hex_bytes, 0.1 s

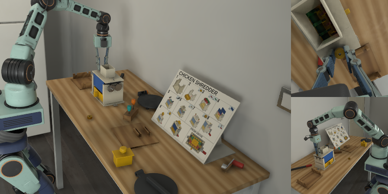R -212 657 1770, -1 100 -1, -96 -1 -29, 25. Base. Camera 827, 3 43 90, 100 -7 0

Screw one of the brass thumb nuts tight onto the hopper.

8008027F47F780283CFF8800800800
